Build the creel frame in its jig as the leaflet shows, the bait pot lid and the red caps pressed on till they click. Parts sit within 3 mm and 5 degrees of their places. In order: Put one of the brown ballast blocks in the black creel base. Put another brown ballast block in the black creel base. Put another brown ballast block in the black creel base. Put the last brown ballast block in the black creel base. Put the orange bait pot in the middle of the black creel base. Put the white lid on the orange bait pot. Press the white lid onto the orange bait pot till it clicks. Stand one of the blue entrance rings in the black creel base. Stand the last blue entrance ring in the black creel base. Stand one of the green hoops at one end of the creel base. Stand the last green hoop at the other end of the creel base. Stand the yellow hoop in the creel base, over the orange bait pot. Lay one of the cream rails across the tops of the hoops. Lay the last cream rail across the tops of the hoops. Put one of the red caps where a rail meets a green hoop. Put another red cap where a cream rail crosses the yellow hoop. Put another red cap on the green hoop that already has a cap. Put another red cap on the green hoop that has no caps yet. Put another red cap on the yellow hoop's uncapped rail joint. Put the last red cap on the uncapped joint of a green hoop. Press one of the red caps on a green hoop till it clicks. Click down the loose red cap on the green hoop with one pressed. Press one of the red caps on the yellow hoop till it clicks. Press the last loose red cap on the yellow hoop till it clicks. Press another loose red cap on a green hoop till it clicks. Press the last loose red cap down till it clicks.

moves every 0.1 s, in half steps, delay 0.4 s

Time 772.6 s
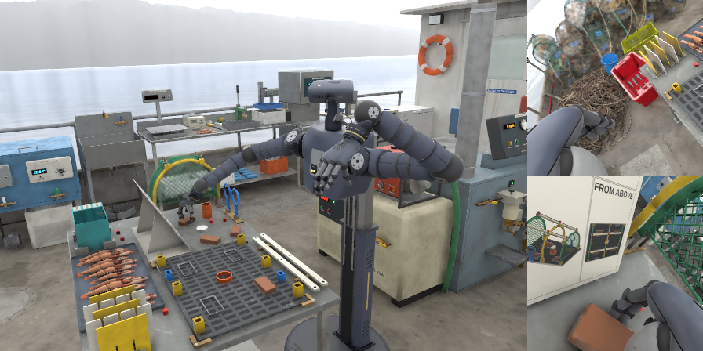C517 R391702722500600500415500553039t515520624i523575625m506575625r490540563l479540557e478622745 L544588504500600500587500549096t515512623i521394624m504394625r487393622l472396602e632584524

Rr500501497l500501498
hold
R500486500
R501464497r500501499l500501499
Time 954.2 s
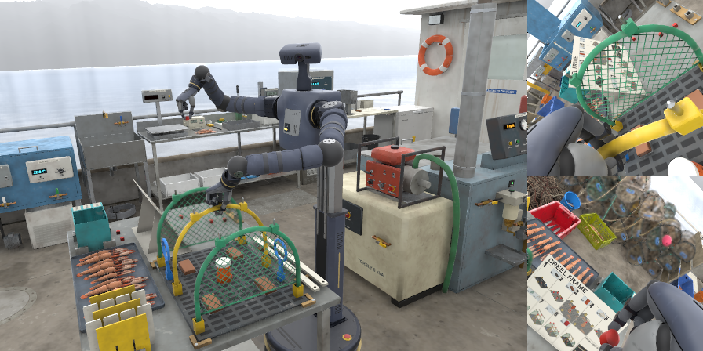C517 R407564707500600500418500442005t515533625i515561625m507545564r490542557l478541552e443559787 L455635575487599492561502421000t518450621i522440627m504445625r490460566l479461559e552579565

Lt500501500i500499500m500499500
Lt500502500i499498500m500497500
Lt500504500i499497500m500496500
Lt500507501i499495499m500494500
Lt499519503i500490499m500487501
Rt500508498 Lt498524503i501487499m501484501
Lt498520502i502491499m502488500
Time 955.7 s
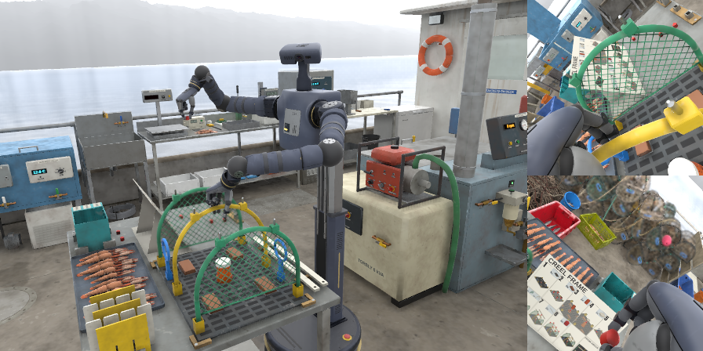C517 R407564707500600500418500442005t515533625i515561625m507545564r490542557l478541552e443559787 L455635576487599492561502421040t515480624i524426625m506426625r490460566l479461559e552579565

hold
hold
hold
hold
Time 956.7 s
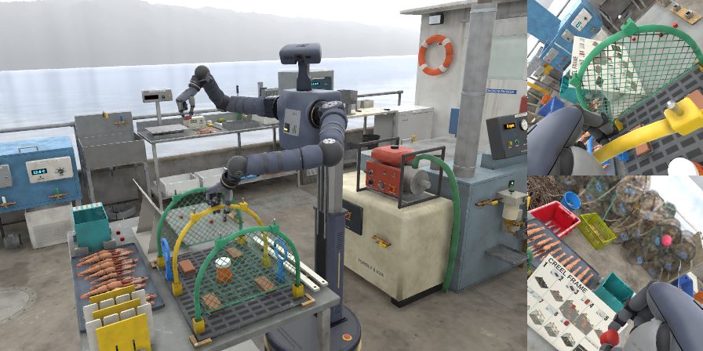C517 R407564707500600500418500442005t515533625i515561625m507545564r490542557l478541552e443559787 L455635576487599492561502421040t515480624i524426625m506426625r490460566l479461559e552579565

L526436491499492498500
L550436479501484497500
L573444467502478499500
L588456468503472497500
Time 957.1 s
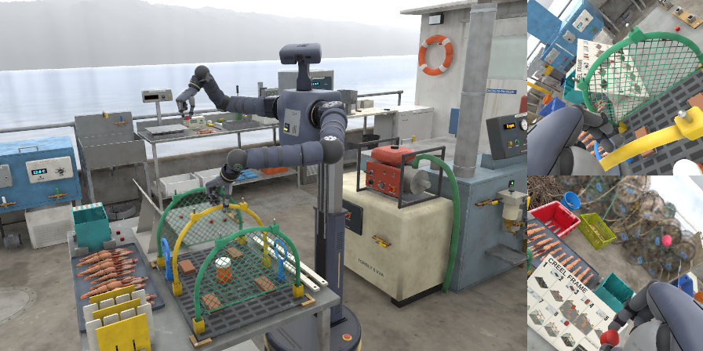C517 R407565707500600500418500443005t515533625i515561625m507545564r490542557l478541552e443559787 L455627575487599492561502421040t515480624i524426625m506426625r490460566l479461559e552576564

L592468492503468497500
L587482525503468497500
L563502565503474497500
L534516594501480497500
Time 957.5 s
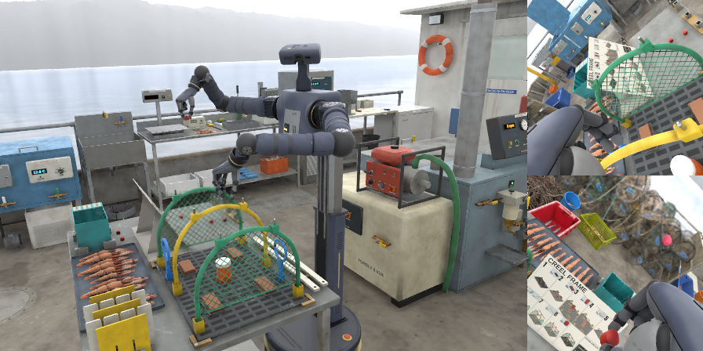C517 R407565707500600500418500442005t515533625i515561625m507545564r490542557l478541552e443559787 L465614571488599491569502428040t515480624i524426625m506426625r490460566l479461559e564570561

L519528604501482497500
L517538600503482497500e503498501
L525552591503478497500
L532562580504472499500
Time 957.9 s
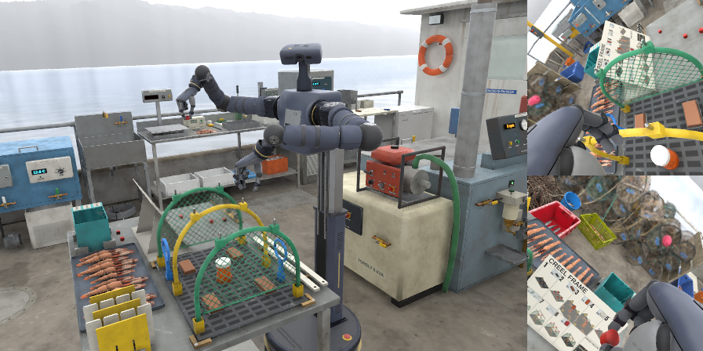C517 R407564707500600500418500442005t515533625i515561625m507545564r490542557l478541552e443559787 L483610576492599491584502445040t515480624i524426625m506426625r490460566l479461559e584566562

L538578563504468499500
L541586545504466499500
L541592528504466499500
L542596517504464499500
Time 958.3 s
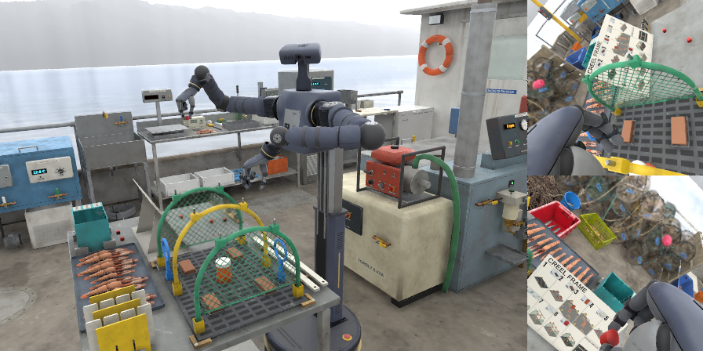C517 R407565707500600500418500442005t515533625i515561625m507545564r490542557l478541552e443559787 L488618597495599490591500458040t515480624i524426625m506426625r490460566l479461559e586566563

L544600510504464499500
L543600509503464501500
L543600509503464501500
L544598510503464501500
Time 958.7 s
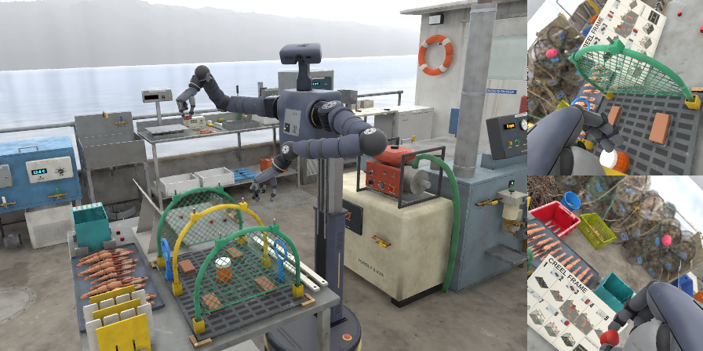C517 R407564707500600500418500442005t515533625i515561625m507545564r490542557l478541552e443559787 L497637608498600493598500481040t515480624i524426625m506426625r490460566l479461559e588572564

Rt502508498i501493498 L543598509502464499500e497552516
L543596509502464499500e496554518
L541592509503466501500e499554522
L539586508503470501500
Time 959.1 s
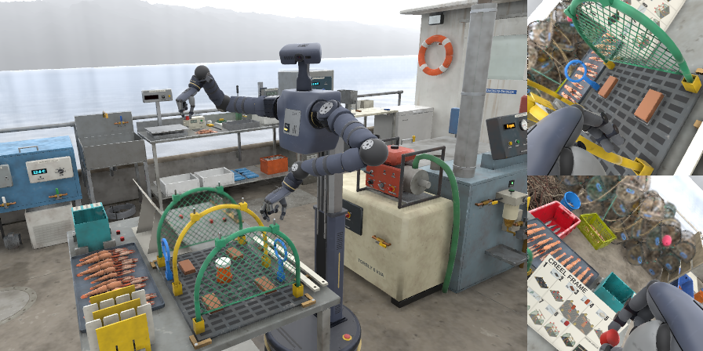C517 R407564707500600500418500442005t515533625i515561625m507545564r490542557l478541552e443559787 L506658611500600496600500508040t515480624i524426625m506426625r490460566l479461559e590582567

L530566507503476501500
L521544506503482501500
L509522501
hold
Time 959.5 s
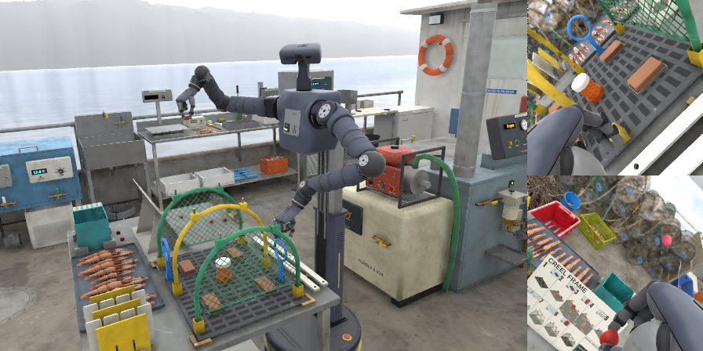C517 R407565707500600500418500443005t516533625i515561625m507545564r490542557l478541552e443559787 L516680613501600498594500534040t515480624i524426625m506426625r490460566l479461559e589594571

Rt499508497 L500500500
hold
L500502500t500498500i500502500m500502500
L498516501500498500500t500494499m500503499
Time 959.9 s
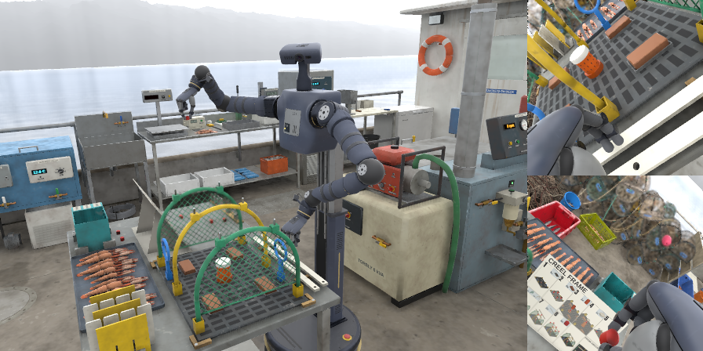C517 R407564707500600500418500442005t516533625i515561625m507545564r490542557l478541552e443559787 L521690614500600500588500547040t515480624i524426625m506426625r490460566l479461559e590600574

L496530501t500499500m500502500
L497538503t500495500i500502500m500503500r500500499
L498538501498500501500t500502501i500500501m500500501r500500501
L498532501r500500501
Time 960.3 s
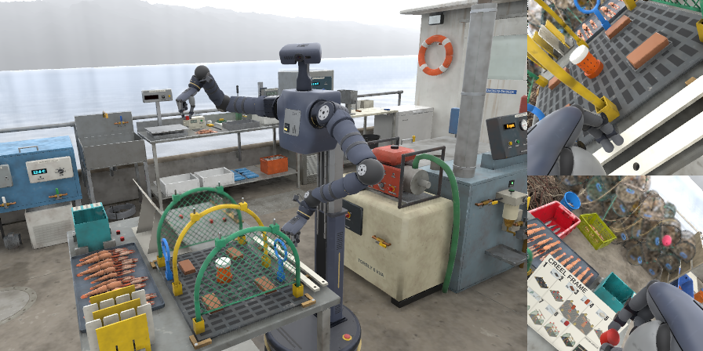C517 R407564707500600500418500442005t515533624i515561625m507545564r490542557l478541552e443559787 L521690614500600500589500546039t515480624i524426625m506426625r490460566l479461559e590600574

L500524500m500499500
L501514502
Li500500499m500498500
hold
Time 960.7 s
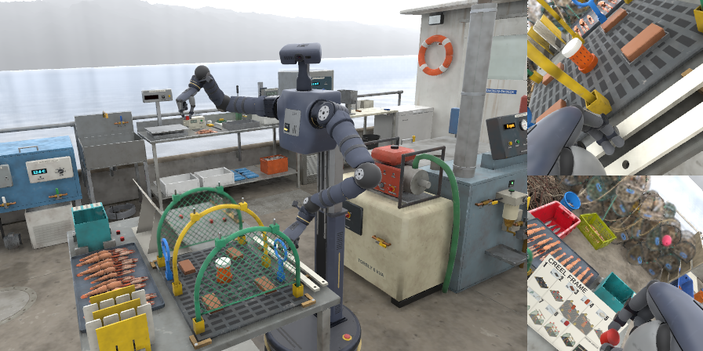C517 R407564707500600500418500442005t515533624i515561625m507545564r490542557l478541552e443559787 L520698614500600500588500547033t515476624i524428625m506429625r490460566l479461559e588605577

Lm500497501
Lt500495500i500504500m500502501
Lt500494500m500503501
Li500504500m500504500
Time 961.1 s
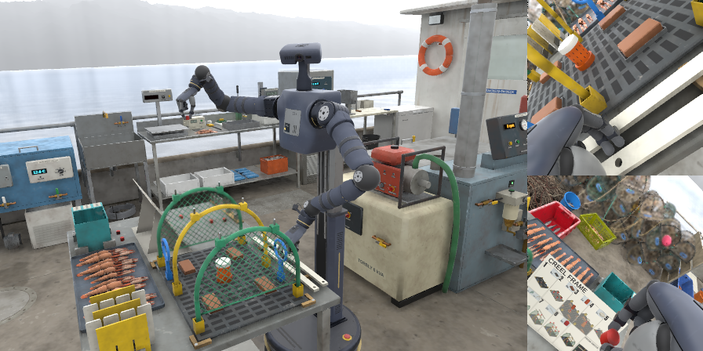C517 R407564707500600500418500442005t515533624i515561625m507545564r490542557l478541552e443559787 L520701615499600499588501547035t515478625i524427626m506429625r490460567l479461559e588607578

Lt500495500i500504500m500505500
Lt500495500i500504500m500505500
Rt501507499 Lt500495500i500504500m500505500
Lt500500499i500505500m500499500
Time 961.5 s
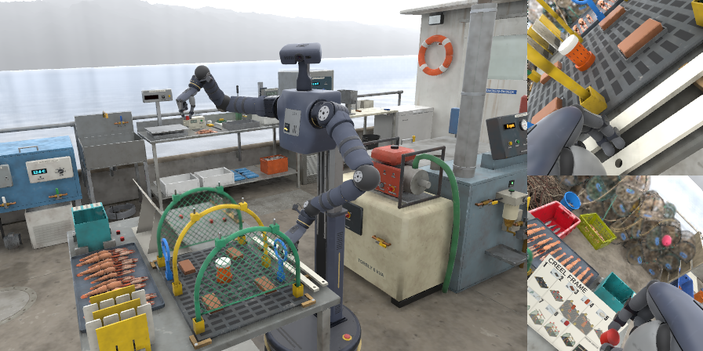C517 R407564707500600500418500442005t515533624i515561625m507545564r490542557l478541552e443559787 L520701614499600499588501547028t515474625i524431625m506431625r490460567l479461559e588607578

Lt500494498i500502499m500502499r500500499
Lt501485495i499505498m500506497r500500497l500500498
Lt502477492i499508497m500510496
Lt502477492i498510497m500511496r500500497l500500497
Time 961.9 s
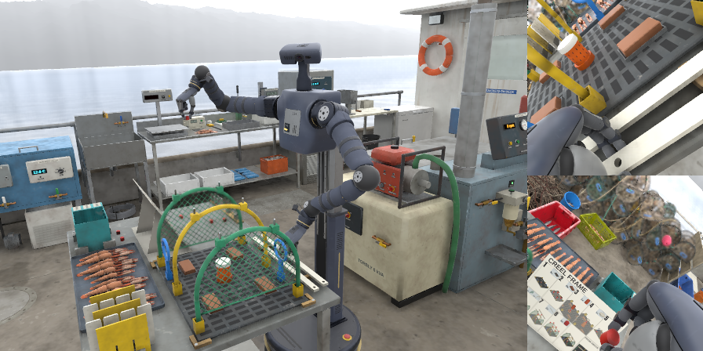C517 R407564707500600500418500443005t515533624i515561625m507545564r490542557l478541552e443559787 L520701615500600499588501547022t515471625i524435625m506435626r490460567l479461559e588607578

Lr500500497
Lr500500497l501499498
Lr500500497l501499498
Lr500500497l501499498
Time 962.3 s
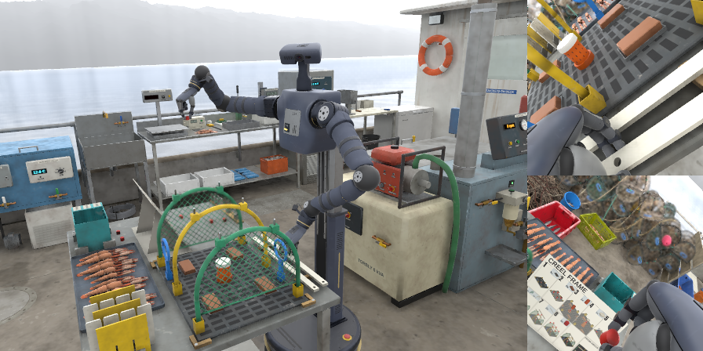C517 R407564707500600500418500442005t515533625i515561625m507545564r490542557l478541552e443559787 L520701614500600499588500547019t515469624i524435625m506435625r490460564l479461557e588607578

L500496500
L500478500r500499497l500500498e499486490
L499458498
L498442501
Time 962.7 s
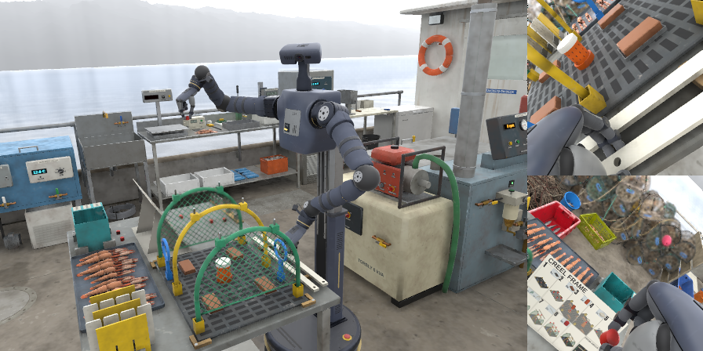C517 R407564707500600500418500442005t515533625i515561625m507545564r490542557l478541552e443559787 L520701614500600499588500547019t515469624i523435625m507435625r490460560l479460555e588607578

L492432503r499499499l500499499
L477420506
L460410507
L448406509r500499499l500499499e471484483
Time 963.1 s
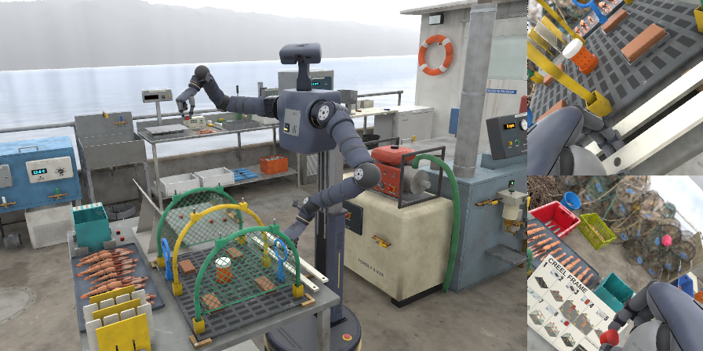C517 R407564707500600500418500442005t515533625i515561625m507545564r490542557l478541552e443559787 L520695614500600499588500547019t515469624i523435625m507435625r491459557l479460552e588604576

L443408511e461490484
L439408513e454496488
L441408512e448498490
L441408512e442498490
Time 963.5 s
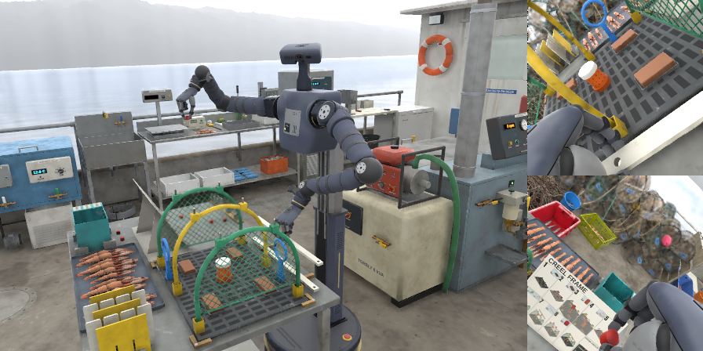C517 R407564707500600500418500442005t515533625i515561625m507545564r490542557l478541552e443559787 L514677616500600499588501547019t515469624i523435625m507435625r490458557l479459552e588599573

L441408512e434496493
L441408512e428494495
L440408510e423490497
L439408508e419484498
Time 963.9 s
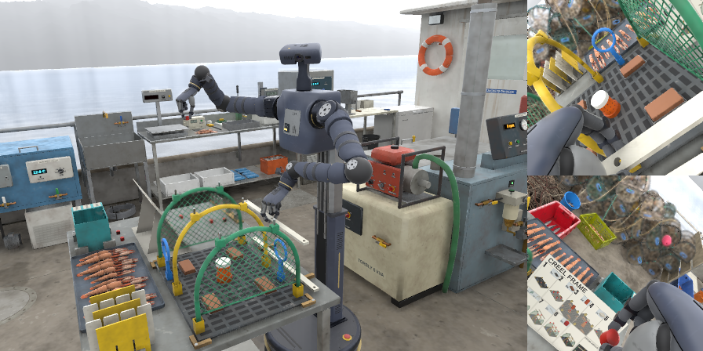C517 R407565707500600500418500443005t515533625i515561625m507545564r490542557l478541552e443559787 L501657618500600499588500547019t515469624i523435625m507435625r490458556l478458551e578598570

L438410504e420478502
L434414493e430472501
L432420479e442466499
L429432461e462464494
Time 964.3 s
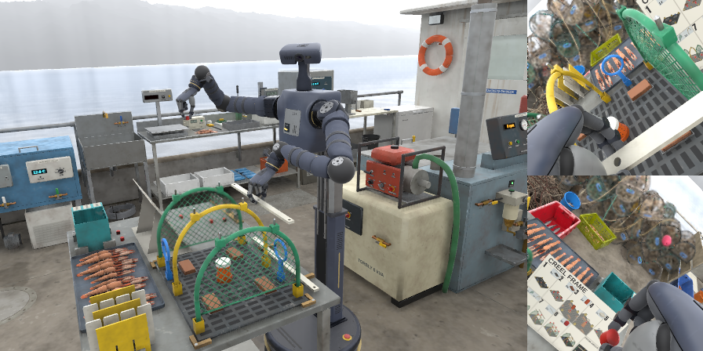C517 R407565707500600500418500443005t515533625i515561625m507545564r490542557l478541552e443559787 L488637620500600499588500547019t515469624i523435625m507435625r490458556l478458551e563596569

L427446442e475466496
L430462427e493472492
L434474417501500502500t503479493i499510497m499512495r500499500
L436482412
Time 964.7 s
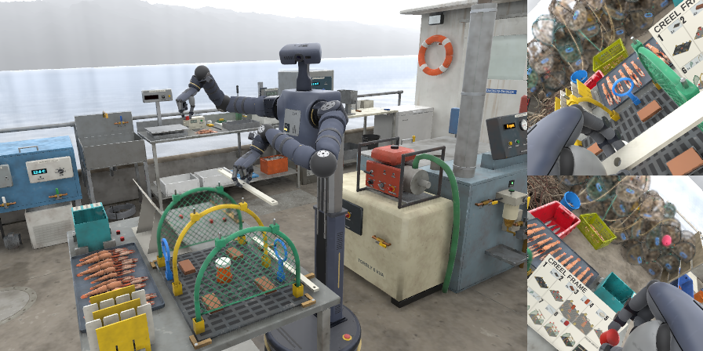C517 R407565707500600500418500443005t515533625i515561625m507545564r490542557l478541552e443559787 L473619617500600499588500547019t515469624i523435625m507435625r490458556l478458551e548590569

L438484411
L438486411
L438488411
L438488411e474482505
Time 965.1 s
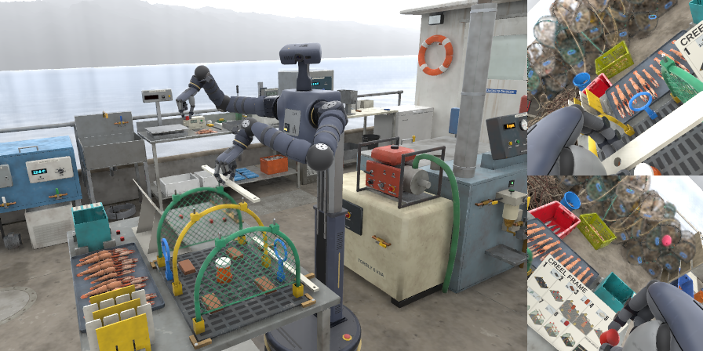C517 R407565707500600500418500442005t515533625i515561625m507545564r490542557l478541552e443559787 L458611601500600500588500547019t515469624i523435625m506435625r490457556l478458551e544584568

L439492413e469484508
L446510423e470492510
L458532440
L478544465
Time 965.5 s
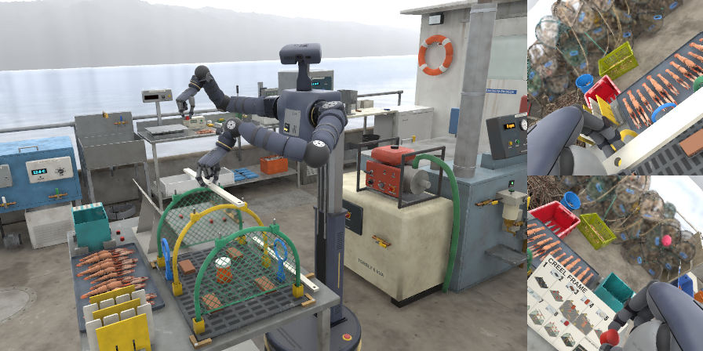C517 R407564707500600500418500443005t515533625i515561625m507545564r490542557l478541552e443559787 L444608582500600500588500547019t516469624i523435625m506436625r490457556l478458551e541581568

L494544487t501479493m499511496
L502528499
L503510501
hold
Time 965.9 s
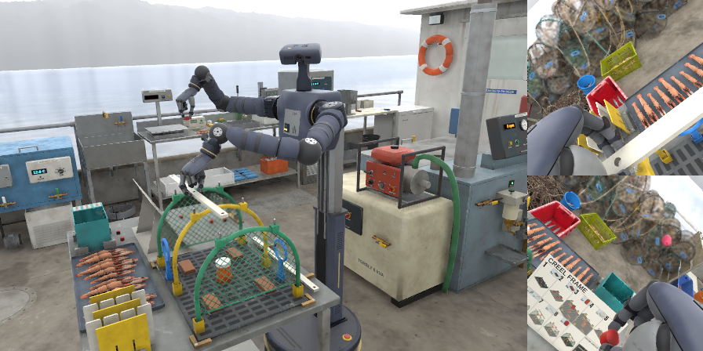C517 R407565707500600500418500443005t515533625i515561625m507545564r490542557l478541552e443559787 L434612567500600500588500547019t516469624i523435625m506436625r490457556l478458551e534579570

hold
L500510500498504501500
L501520502498508501500
L501524502498508501500
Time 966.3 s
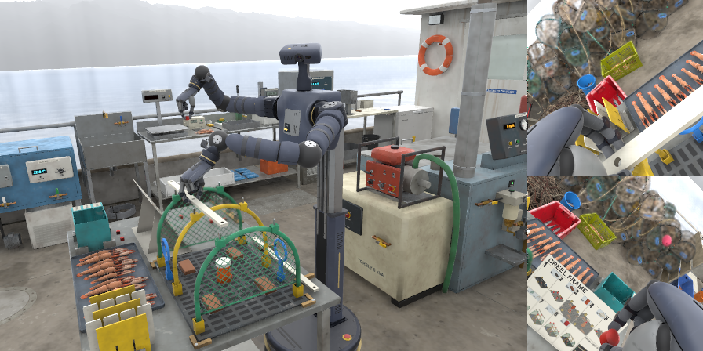C517 R407564707500600500418500442005t515533625i515561625m507545564r490542557l478541552e443559787 L433617566500600500588500547019t516469624i523435625m505436625r490457556l478458551e534582571

L501524502498506501500
L500524500t500479493
L500520500
hold
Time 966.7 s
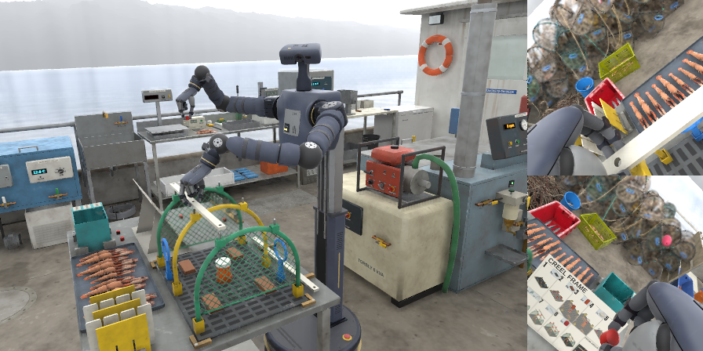C517 R407565707500600500418500442005t515533625i515561625m507545564r490542557l478541552e443559787 L433620567500600499590501544019t516469624i523435625m505436625r490457556l478458551e535583571

L501502502
Rt500508497
hold
L502500499
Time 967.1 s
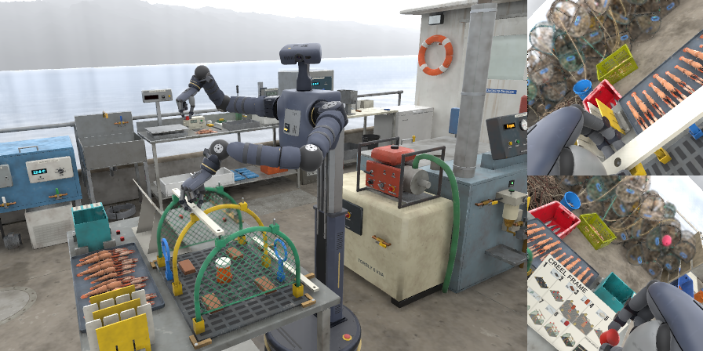C517 R407564707500600500418500442005t515533625i515561625m507545564r490542557l478541552e443559787 L433625567500600498591501542019t515469624i523435625m505436625r490457556l478458551e536585572

L501512497
L501522497
L502518499
L500504500501500502500
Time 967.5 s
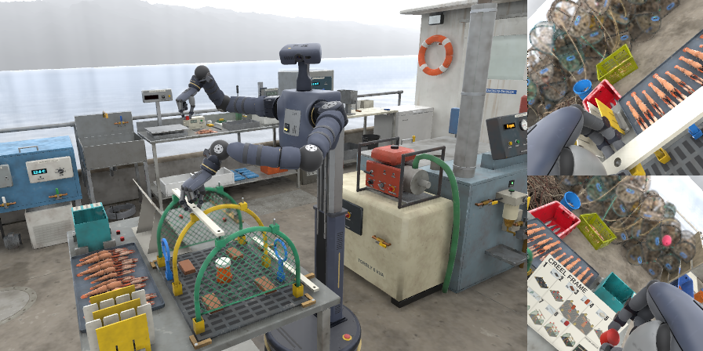C517 R407564707500600500418500442005t515533624i515561625m507545564r490542557l478541552e443559787 L433625567499600498591501542019t515469624i523435625m505436625r490457556l478458551e536585572

hold
hold
L500504500t499484495i500508498m500508497
Lt500494499i500503499m500503499
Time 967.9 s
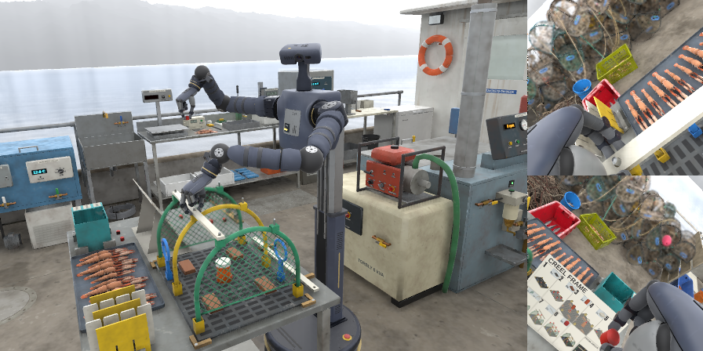C517 R407564707500600500418500442005t515533624i515561625m507545564r490542557l478541552e443559787 L433627566499600498591502542019t515469624i523435625m505436625r490457556l478458551e536587572

Lt500501500i500499500m500499500
Lt500502500i499497500m500497500
Lt500502499i500496500m500496500
Lt500504500i500496500m500496500
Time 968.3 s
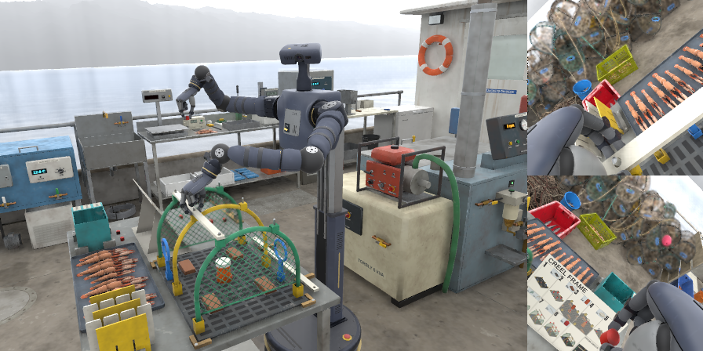C517 R407564707500600500418500442005t515533624i515561625m507545564r490542557l478541552e443559787 L433628566498600498590502542019t515470624i524436625m505436625r490457556l478458551e537587572

Lt500509500i500494500m500494500r500502503l500502504
Lt500510500i500496500r500503504l500501503
Lt500510500m501496500r500502506l501502506
Lt499509501l500500503
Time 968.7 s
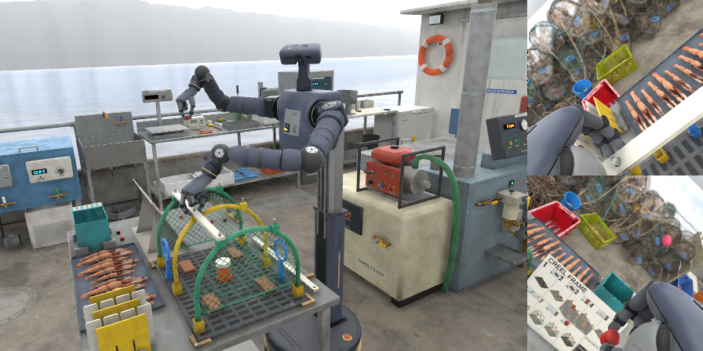C517 R407564707500600500418500442005t515533624i515561625m507545564r490542557l478541552e443559787 L433628567499600498591502542025t515472624i523432625m505433625r490457556l478458551e536587572

Lt499508501l500500503
Lr500500502l500500502
L502500499t500507501r500500502
L502482499r500500502
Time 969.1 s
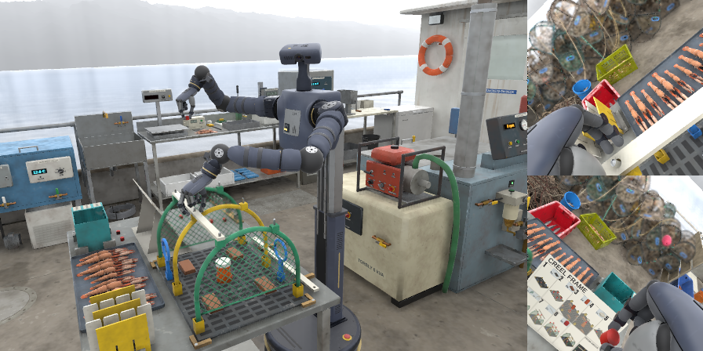C517 R407564707500600500418500443005t515533624i515561625m507545564r490542557l478541552e443559787 L433628566499600498591502542036t515478623i523427625m506427625r490460561l479460556e536587572

L503460501r500500502l500500501
L504442501t500499500
L513438500t500495500e506468487
L541438497l501501501
L574446494
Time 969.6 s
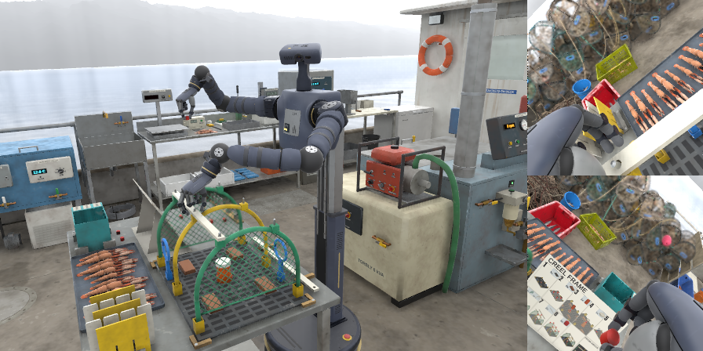C517 R407565707500600500418500442005t515533624i515561625m507545564r490542557l478541552e443559787 L433626566499600498591502542042t515484624i523427625m506427625r490460564l478460558e536586572

L599458492t500498500
L609468490
L611472490
L609474492
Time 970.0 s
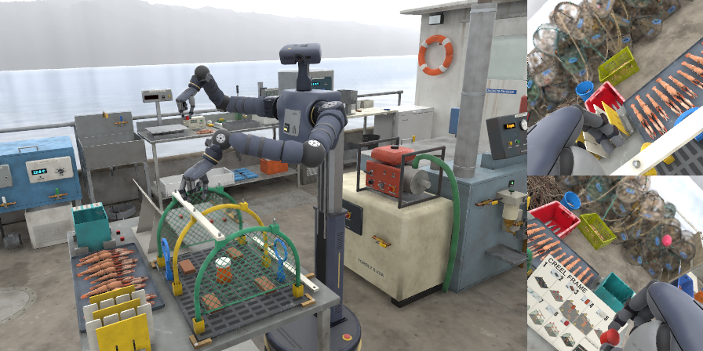C517 R407565707500600500418500442005t515533624i515561625m507545564r490542557l478541552e443559787 L437614566499600498590502543040t515481625i523427625m506427625r490460566l478460559e539580569

L607474493
L607474493
L611476496
L610484500
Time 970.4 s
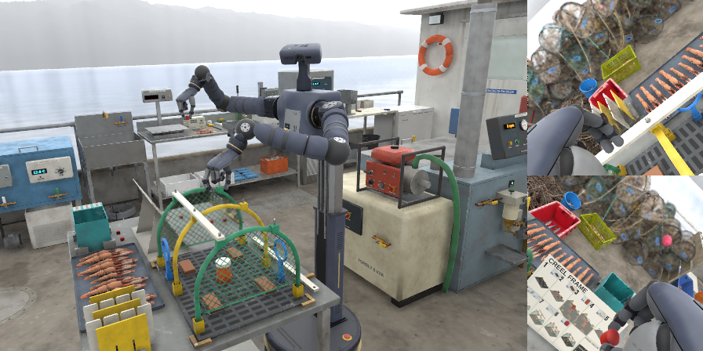C517 R407564707500600500418500442005t515533624i515561625m507545564r490542557l478541552e443559787 L459606564498600498590503543038t515480625i523427625m506427625r490460566l479461560e560577563

L608502512
L604522526501498497500
L591542538501496497500
L575560546502494499500
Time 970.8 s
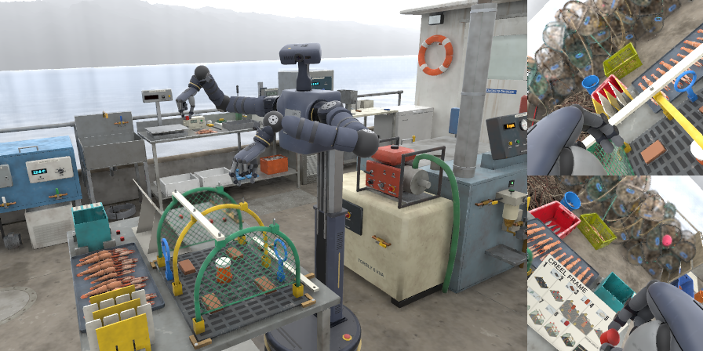C517 R407565707500600500418500442005t515533624i515561625m507545564r490542557l478541552e443559787 L483600563498600498590503543038t515480625i523427625m506427625r490460566l479461560e584571563

L553578550502496499500
L535590547501498497500
L516598545501498497500
L502602542
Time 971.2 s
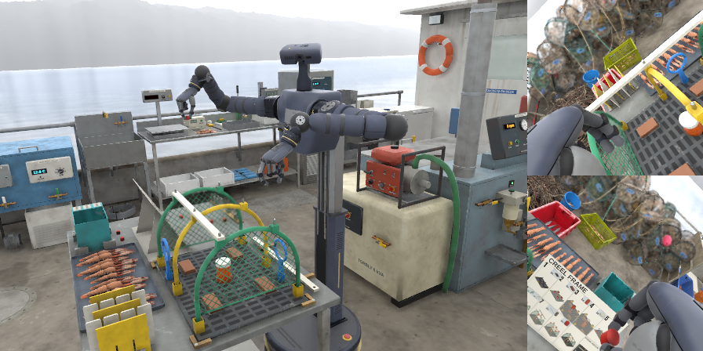C517 R407564707500600500418500442005t515533624i515561625m507545564r490542557l478541552e443559787 L505604568499600498590502544038t515480625i523427625m506427625r490460566l479461560e608559571

L497604541
L497604541
L497602541
L496602544
